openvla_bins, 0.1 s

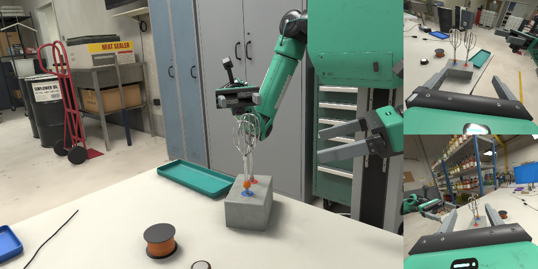R 90 -76 697, -2 22 -98, -100 8 4, 68. L 225 17 553, -86 28 44, 36 -30 89, 108. Camera 329, -9 -95 -29

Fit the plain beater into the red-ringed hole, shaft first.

128 127 129 128 128 128 158 128 128 128 128 128 128 251
